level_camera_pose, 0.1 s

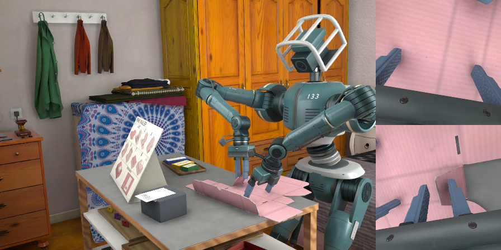R 192 451 1446, -4 97 -24, -60 17 78, 30. L 234 485 1336, -29 88 38, 79 0 61, 110. Base. Camera 503, -1 16 99, 100 5 0
R548613611496597476440517578030 L559621584471588538579500561110 B500500500

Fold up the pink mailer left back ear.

R544613616466590472439501579030 L559623584472588538580499561110
